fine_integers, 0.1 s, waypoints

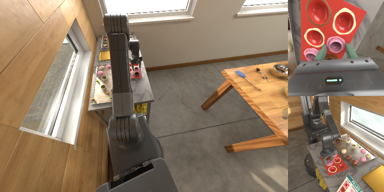R 645 -246 40, 0 0 -100, 16 -99 0, 62. Base. Camera -101 -28 692, 52 -21 -83, -37 -93 0
64528,-24609,3957,-31294,-2454,-46,6239,0,0,0

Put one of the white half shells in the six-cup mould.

64525,-23013,7497,-31302,-2452,-48,6238,4,51,-8
